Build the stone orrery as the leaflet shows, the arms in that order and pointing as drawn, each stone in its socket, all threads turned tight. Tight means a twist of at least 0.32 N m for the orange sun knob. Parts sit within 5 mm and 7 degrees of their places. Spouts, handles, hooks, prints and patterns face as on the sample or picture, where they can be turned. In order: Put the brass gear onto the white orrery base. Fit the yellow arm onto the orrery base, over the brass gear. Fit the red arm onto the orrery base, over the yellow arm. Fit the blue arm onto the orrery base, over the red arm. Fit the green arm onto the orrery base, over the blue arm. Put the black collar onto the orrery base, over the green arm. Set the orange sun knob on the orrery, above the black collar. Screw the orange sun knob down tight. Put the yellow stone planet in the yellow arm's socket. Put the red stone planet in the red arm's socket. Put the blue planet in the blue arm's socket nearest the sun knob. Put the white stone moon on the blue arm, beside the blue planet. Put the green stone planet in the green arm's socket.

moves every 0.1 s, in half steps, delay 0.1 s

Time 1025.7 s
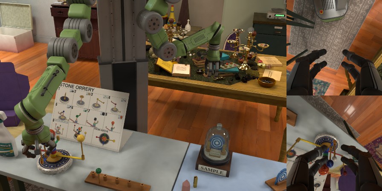C528 R405675470485591538406499466036t518474646i518526647m482526646r482474647e425593518 L598665628500600500498500600040t518528647i518472647m482472647r482528646e529619598

R500486500
R500470500
R502458501500498500500
R505458503499490497500
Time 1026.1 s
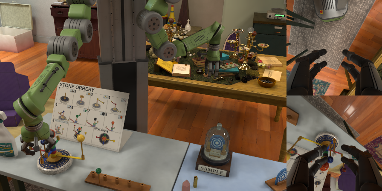C528 R405669469485591538406499465036t518474646i518526647m482526646r482474647e426591519 L598665628500600500498500600040t518528647i518472647m482472647r482528646e529619598

R521474499497472487500
R536494496496454482500
R550508494495442479500
R558516492495438479500
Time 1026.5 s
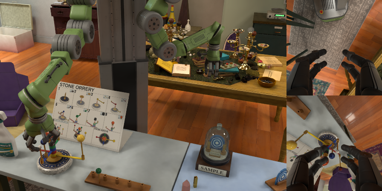C528 R412666468485594530422508438036t518474646i518526647m482526646r482474647e429593525 L598665628500600500498500600040t518528647i518472647m482472647r482528646e529619598

R561520491494438481500
R560522493493438483500
R560522493492436485500
R558520492491436486500
